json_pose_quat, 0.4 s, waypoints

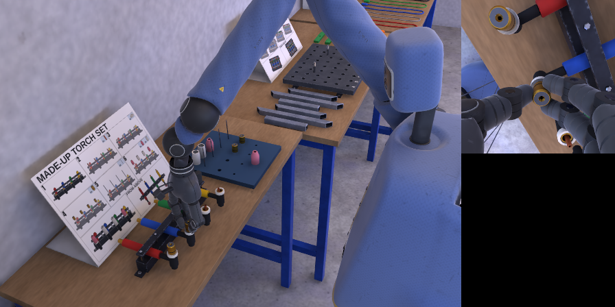R 555 215 85, 0 0 -100, 91 -41 0, 7, tips 0 -16 176, 15 14 177, -15 14 177. Base. Camera -79 963 998, 45 -68 -58, -86 -52 -5
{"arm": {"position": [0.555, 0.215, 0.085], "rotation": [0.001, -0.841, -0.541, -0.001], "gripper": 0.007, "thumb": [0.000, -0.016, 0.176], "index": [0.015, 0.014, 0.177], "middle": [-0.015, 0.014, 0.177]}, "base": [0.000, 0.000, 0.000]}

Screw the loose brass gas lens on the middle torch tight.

{"arm": {"position": [0.557, 0.217, 0.085], "rotation": [0.001, -0.987, -0.160, 0.000], "gripper": 0.000, "thumb": [0.000, 0.000, 0.169], "index": [0.015, 0.002, 0.173], "middle": [-0.015, 0.003, 0.173]}}
